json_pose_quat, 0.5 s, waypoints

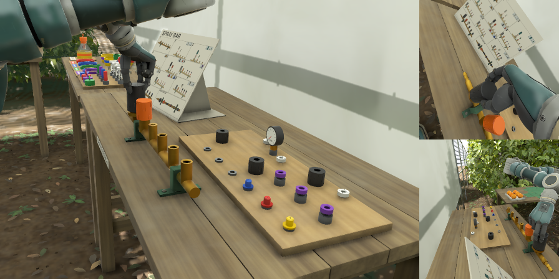R 431 179 142, 0 0 -100, 84 55 0, 44, tips 12 17 124, 25 76 126, 6 76 125, -10 43 56, -22 42 51. Base. Camera 94 -815 369, 48 81 -34, 87 -49 4
{"arm": {"position": [0.431, 0.179, 0.142], "rotation": [0.001, 0.476, 0.880, -0.002], "gripper": 0.044, "thumb": [0.012, 0.017, 0.124], "index": [0.025, 0.076, 0.126], "middle": [0.006, 0.076, 0.125], "ring": [-0.010, 0.043, 0.056], "little": [-0.022, 0.042, 0.051]}, "base": [0.000, 0.000, 0.000]}

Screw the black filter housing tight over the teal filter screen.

{"arm": {"position": [0.431, 0.179, 0.144], "rotation": [0.000, 0.479, 0.878, -0.003], "gripper": 0.051, "thumb": [0.012, 0.014, 0.124], "index": [0.025, 0.079, 0.126], "middle": [0.007, 0.080, 0.126], "little": [-0.021, 0.041, 0.052]}}
